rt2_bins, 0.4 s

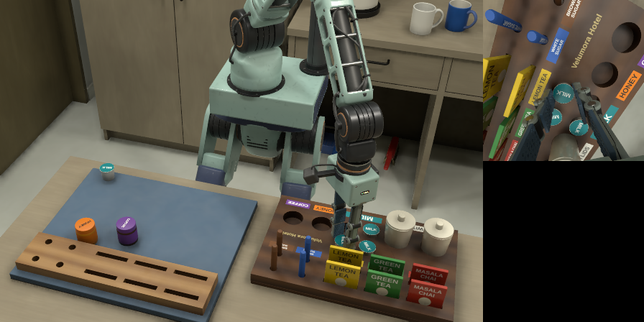R 433 303 60, 0 0 -100, -77 -63 0, 33. Base. Camera 1372 365 965, -76 -23 -61, -29 96 0

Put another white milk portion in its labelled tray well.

0 128 128 126 128 128 128 200 128 128 128
